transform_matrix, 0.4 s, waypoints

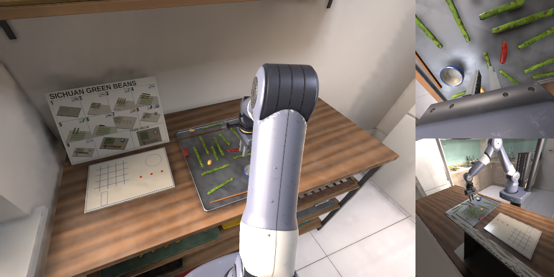R 510 -183 54, -1 0 -100, 100 1 -1, 20. Base. Camera 19 129 674, 68 -21 -70, -30 -95 0
matrix: -0.006 1.000 -0.005 0.510 1.000 0.006 -0.001 -0.183 -0.001 -0.005 -1.000 0.054; gripper: 0.020
base: 0.000 0.000 0.000

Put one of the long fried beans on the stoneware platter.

matrix: -0.005 1.000 -0.007 0.521 1.000 0.005 0.000 -0.210 0.000 -0.007 -1.000 0.063
